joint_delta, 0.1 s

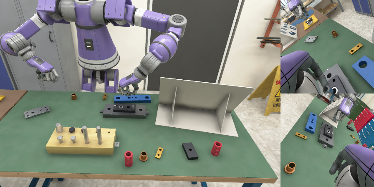R joints 47 50 -42 123 81 -75 -30, 340 -100 143, 0 0 -100, 9 100 0, 26, tips 16 18 107, 16 75 108, 6 43 75, -10 40 66. L joints 39 85 -49 111 115 -55 -74, 315 302 101, -1 0 -100, -14 99 0, 3, tips 18 -33 106, 18 -58 108, 7 -44 63, -10 -43 55. Torso joints 519. Base. Camera 1079 490 632, -83 -13 -55, -18 98 3

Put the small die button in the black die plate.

R500500500500500500500499t500500500i500500500m500500500r500500500 L474512485504485588563497t500495498i501508496m500500500r500500500
